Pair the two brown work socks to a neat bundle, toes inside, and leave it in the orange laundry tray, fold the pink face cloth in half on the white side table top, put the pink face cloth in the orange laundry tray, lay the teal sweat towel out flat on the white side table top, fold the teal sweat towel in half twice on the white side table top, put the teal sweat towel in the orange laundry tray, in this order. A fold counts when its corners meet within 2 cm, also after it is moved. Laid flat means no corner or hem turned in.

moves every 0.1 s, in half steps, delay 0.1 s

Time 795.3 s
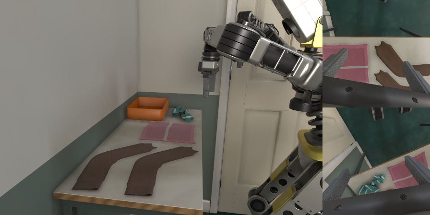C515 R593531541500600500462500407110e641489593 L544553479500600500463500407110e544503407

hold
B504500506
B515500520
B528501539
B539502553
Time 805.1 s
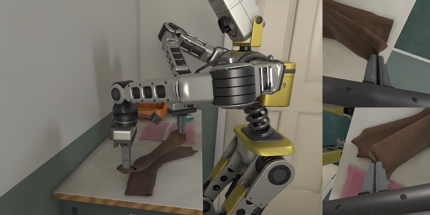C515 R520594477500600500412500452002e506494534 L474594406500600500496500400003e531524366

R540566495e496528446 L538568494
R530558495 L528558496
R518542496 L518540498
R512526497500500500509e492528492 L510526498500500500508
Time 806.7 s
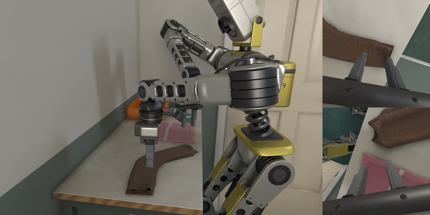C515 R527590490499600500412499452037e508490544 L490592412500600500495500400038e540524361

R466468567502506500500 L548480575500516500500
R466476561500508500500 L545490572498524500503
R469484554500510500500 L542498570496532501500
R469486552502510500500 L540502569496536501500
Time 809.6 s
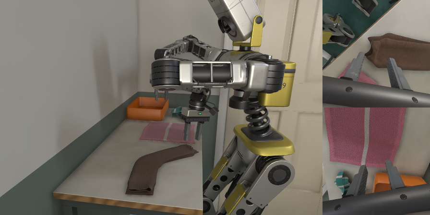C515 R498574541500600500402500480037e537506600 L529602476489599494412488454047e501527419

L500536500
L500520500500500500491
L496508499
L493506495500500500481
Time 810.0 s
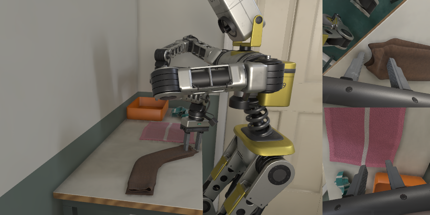C515 R498574541500600500402500480037e537506600 L529610476489599494412488454041e501533420

L488504492
L486502491500500500490
L484502491500500500490
L484504493500500500494
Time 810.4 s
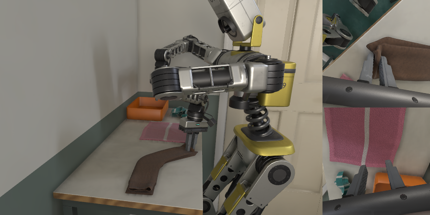C515 R498574541500600500402500480037e537506600 L527610475489599495412488454013e501532417

L486504493498500500494
L488504494
L493504495
hold
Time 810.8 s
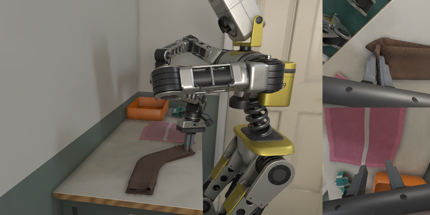C515 R498574541500600500402500480037e537506600 L525610474489599494412488454005e501531416

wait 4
L500504498500500500500
hold
hold
L490482494
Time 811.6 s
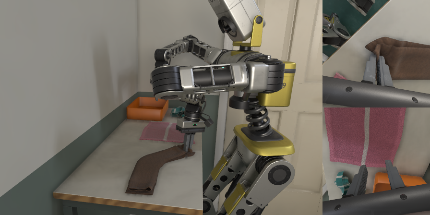C515 R498574541500600500402500480037e537506600 L525610474489599494412488454005e501531415

L481458488502500498500
L465440479503500495500
L451436474505500493495
L435452465505500493500
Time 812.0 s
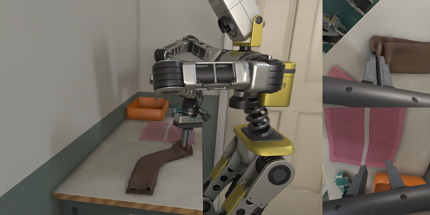C515 R498574541500600500402500480037e537506600 L522605472490599495412489454005e502525409

L426476461503500493500
L426506461503500493500
L433528466503500493500
L451542474503500495500
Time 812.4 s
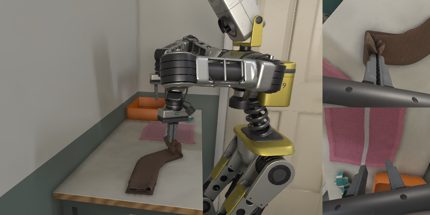C515 R498574541500600500402500480037e537506600 L506597464496600498411496454003e507521396

L469546482502500498500
L483540489502500498500
L488530494502500498510
L491516496502498500506
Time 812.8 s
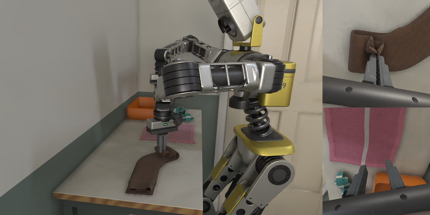C515 R498574541500600500402500480037e537506600 L498606459499600499411499454003e509526393

L493504497500500500510
L491498496
L491494496500500500522
L490480494
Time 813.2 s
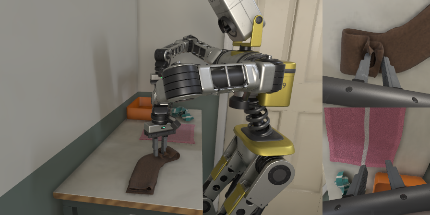C515 R498574541500600500402500480037e537506600 L496608459500600500411500454023e509527392

L495464497500500500504
L512448506
L530440516500500500505
L549442528
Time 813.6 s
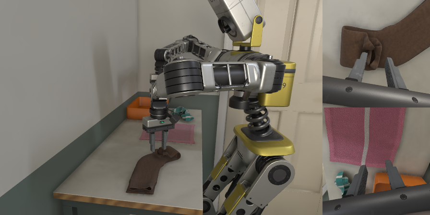C515 R498574541500600500402500480037e537506600 L496601458500600500411500454036e510524391

L563452535e491468523
L563466533e490472527
L551476526
L530486516
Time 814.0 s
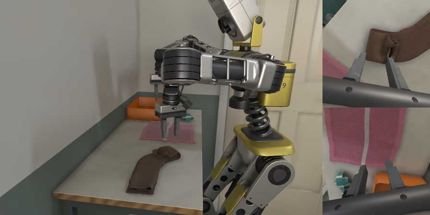C515 R498574541500600500402500480037e537506600 L508590465500600500411500454041e508517395

L512496506500500500503
hold
hold
hold
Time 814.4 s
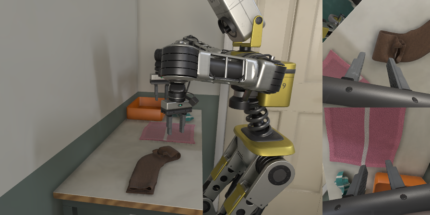C515 R498574541500600500402500480037e537506600 L512589466499600500411499454044e508516397

hold
L496522501
L494548501
L494570501
L495578503
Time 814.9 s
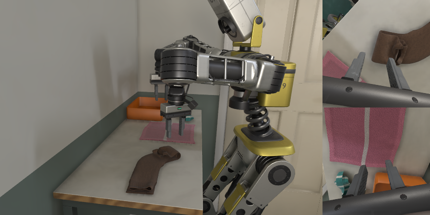C515 R498574541500600500402500480037e537506600 L511594467500600500411500454044e507519397

L498572500
L500558500
L500538500
L498520500500500500491
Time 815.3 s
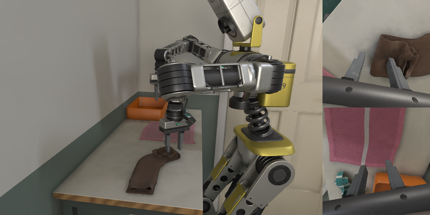C515 R498574541500600500402500480037e537506600 L511607467500600500411500454044e506528399

L495514497
L495514495502500498485
L492514493
L492514493499500496490
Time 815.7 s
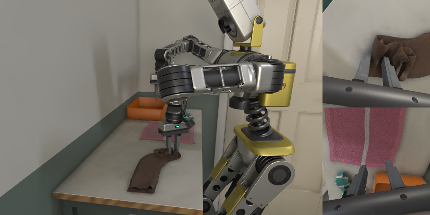C515 R498574541500600500402500480037e537506600 L509610467498600500411498454022e506529399

L488514490499500496490
L488514490500500498494
L487514489500500498494
L490514490500500498500
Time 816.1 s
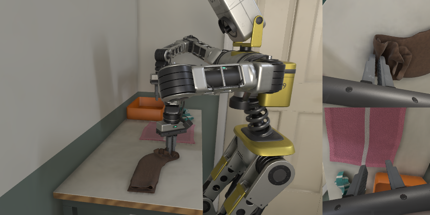C515 R498574541500600500402500480037e537506600 L508610466499600500411499454007e506529398

hold
hold
hold
hold
L496498491500490500500
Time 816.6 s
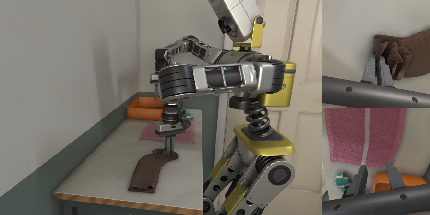C515 R498574541500600500402500480037e537506600 L506609465500600500411500454006e506529398

L492480483500482500500
L487460478500474500490
L484444475500468500500
L478442466500464500500
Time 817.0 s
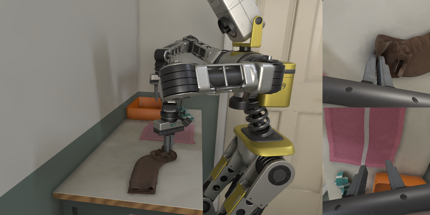C515 R498574541500600500402500480037e537506600 L505605462500600500417500444004e508526394

L472448455500464498500e527466457
L468458448500464498500e530472459
L465470442498464500500
L462482439500464500500
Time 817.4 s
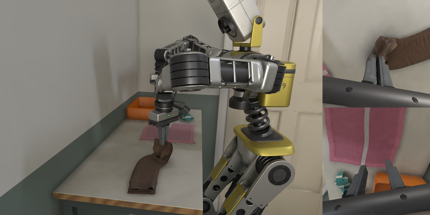C515 R498574541500600500402500480037e537506600 L499594454500600500434500425004e513520385

L459492437500464500500
L462506439500464500500
L465518442498464500500
L469530452498464500500
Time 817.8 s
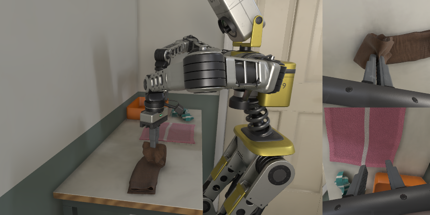C515 R498574541500600500402500480037e537506600 L491592441500600500456500410004e520520377

L474536459500466500500
L481542469500470500500
L487544478500472500500
L491540486500476502500
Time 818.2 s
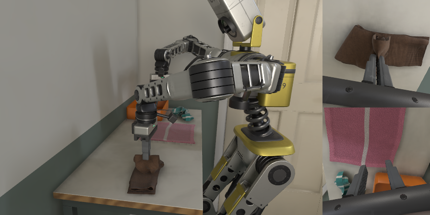C515 R498574541500600500402500480037e537506600 L485600432500600500479500402004e523523374

L493530489500482502510e500506500
L496516491500490500507
L498504490500496500515
L499498486
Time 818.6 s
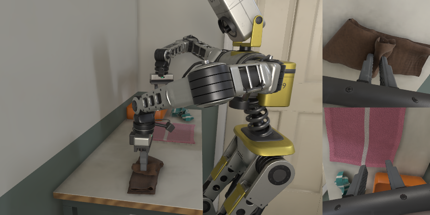C515 R498574541500600500402500480037e537506600 L484606429500600500493500400011e523525374

L498492484500500500523
L500474490
L500456498500500500505
L502442520
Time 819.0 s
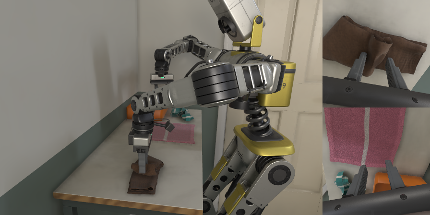C515 R498574541500600500402500480037e537506600 L484604426500600500493500400039e525524372

L504436544500500500507
R500500500 L503442569
L504452583500500500505
L505462579
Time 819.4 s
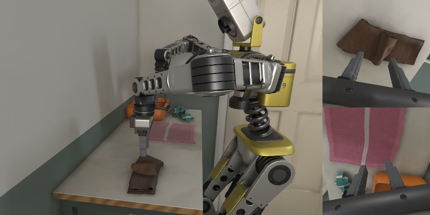C515 R498574541500600500402500480037e537506600 L484591435500600500493500400051e522520375

L506472562e469476544
L502486534e482482529
L501496512e494496510
hold
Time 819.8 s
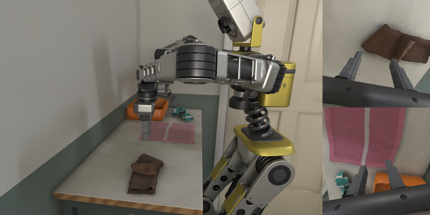C515 R498574541500600500402500480037e537506600 L485585448500600500493500400056e515515384

hold
L502524510
L504552520
L506578525
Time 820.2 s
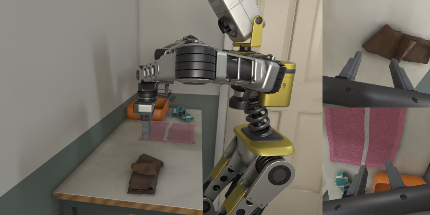C515 R498574541500600500402500480037e537506600 L485585448500600500494500400056e515516384

L506588525500502500500
L506584517
L504570509
L500546502
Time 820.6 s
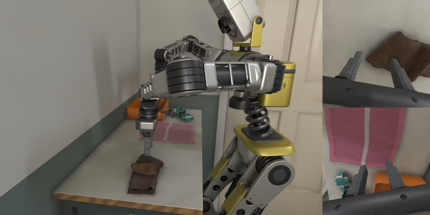C515 R498574541500600500402500480037e537506600 L486602453500600500492500400056e510525389

L500526500500500500489
L499512496
L500510490500500500483
L500510484
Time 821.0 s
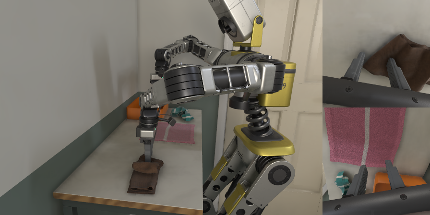C515 R498574541500600500402500480037e537506600 L487609453500600500492499400045e510528391

L500510482502500500490
L501510477502500498490
L501510477502500498491
L502510479500500498491
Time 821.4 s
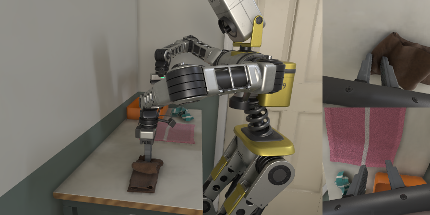C515 R498574541500600500402500480037e537506600 L486609451499600500492500400018e511528388

L502510483500500498495
L501510487500500498495
L502510491
hold
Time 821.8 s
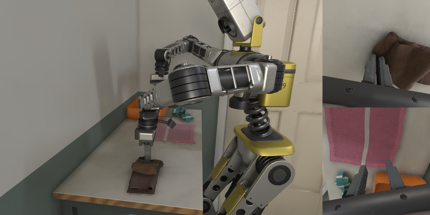C515 R498574541500600500402500480037e537506600 L486609448499600501492500400004e513528386

hold
L503510493498500498490
hold
L503510495
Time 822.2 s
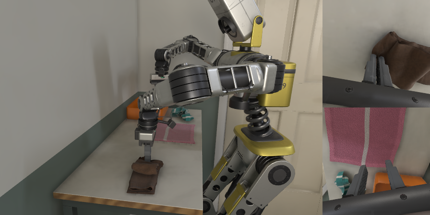C515 R498574541500600500402500480037e537506600 L486609448499600500492500400004e513528386

hold
L503506493
L501486487
L501462477e516474478
L500436463e526460468
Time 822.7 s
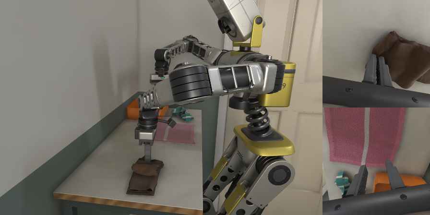C515 R498574541500600500402500480037e537506600 L486607446500600500492500400004e513527385

L500424447
L498432429
L497450415
L498478406
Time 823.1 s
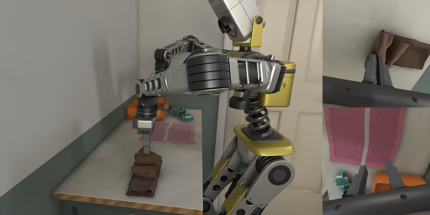C515 R498574541500600500402500480037e537506600 L486593433500600500492500400004e521520376

L497502404
L498526416
L497540433
L498548453e518514488
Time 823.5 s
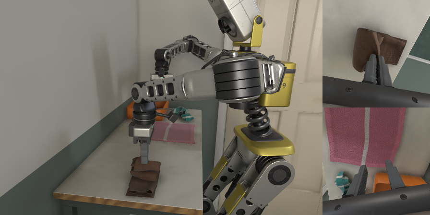C515 R498574541500600500402500480037e537506600 L485594417500600500492500400004e533521366

R499500496500500500506 L499550469e510512492
R491502477500504500500 L498542482e503510497
R481506453500510500510 L499532488500498500510
R474508428500516500500e436474441 L497518488500500500509
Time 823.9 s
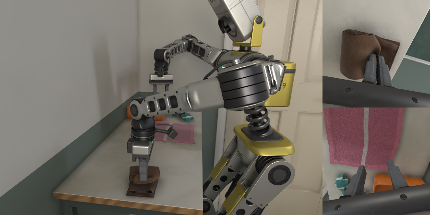C515 R497574538500600500402500482052e535505599 L485604409500600500492500400006e535524364

R468508413500520500509e426468424 L499504488500500500519
R467510405500522500500 L501498485
R465512405500522500509 L500492484500500500521
R464510403500520500500 L498476484
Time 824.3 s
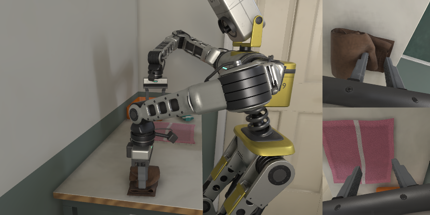C515 R491576522500600500400500495061e521500584 L485605406500600500493500400033e536524363

R466510403500520502509 L499458486500498500500
R466510403498522502500 L505442487500492500500
R464510403498522500509e461504406 L510434490500484500500
R464510403498520500500e468506405 L515438486500476500500
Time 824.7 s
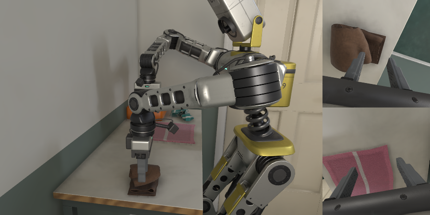C515 R482578499500600500401500513088e508500565 L485596403500600500496500400045e540522361

R464510403500520502509 L521448483500470500500
R464510403500522502500 L524452480500466500500
R465510405498522500508 L522452481500464500500
R465510405498520500500 L522454481500464500500
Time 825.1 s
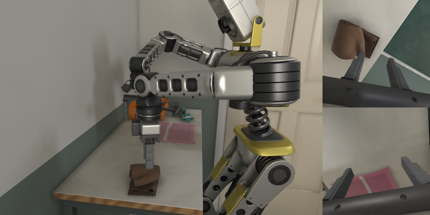C515 R474580478500600501404500528105e502503543 L490584399499600500519500402045e547520358

R465510409500520500505 L522456481500466498500
R472508422500516502500 L519462483502472498500
R479506441498512502500 L513470487502478500500
R487502468498508502500 L508482492500488500500
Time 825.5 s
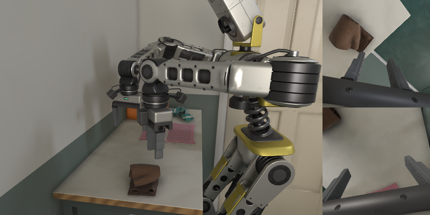C515 R469582462501600500408500540110e502510523 L493576396500600500539500408045e554520356

hold
R496500501500500500500
L500502502500500500500
L500502500
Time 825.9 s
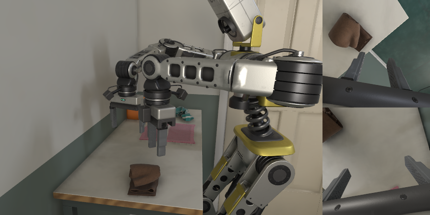C515 R467582458500600500410500543110e502512519 L495574395500600500544500410045e555520355

hold
hold
B499500504
B499500516
B500500533
